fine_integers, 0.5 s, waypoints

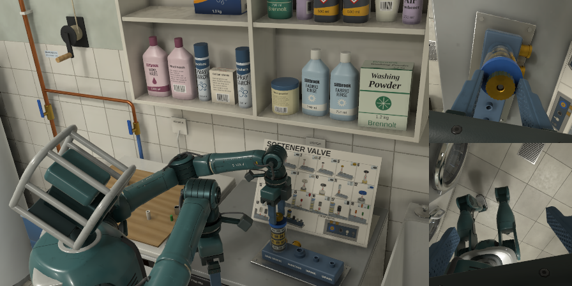R 311 -165 345, 0 0 -100, 0 -100 0, 110. L 584 226 174, 0 0 -100, 73 68 0, 43. Base. Camera 212 -1007 1092, 14 88 -45, 98 -20 -9
31138,-16496,34529,-31402,-7,-12,11000,58390,22571,17372,12586,28752,38,4262,0,0,0

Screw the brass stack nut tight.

31136,-16498,34530,-31405,-11,-11,11000,58406,22562,17381,13004,28566,37,2562,-15,12,-1
